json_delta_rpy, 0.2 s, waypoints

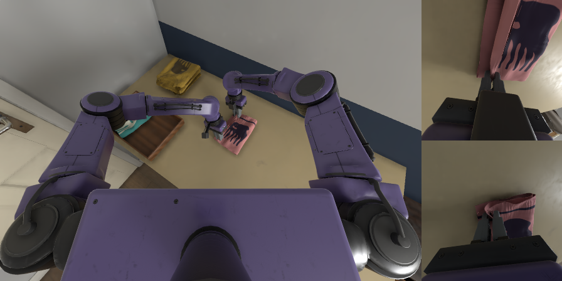R 562 -149 833, -17 -24 -96, -55 -78 29, 11. L 422 -45 835, -17 -24 -96, -54 -79 29, 9. Base. Head 0 66. Camera 110 0 1485, 41 0 -91, 0 -100 0

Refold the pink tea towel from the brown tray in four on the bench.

{"right": {"position": {"x": 0.4, "y": 0.7, "z": -1.4}, "grip": 0.07}, "left": {"position": {"x": 0.9, "y": 0.3, "z": -1.7}, "rotation": {"roll": -0.2, "pitch": 0.1, "yaw": 0.0}, "grip": 0.05}}
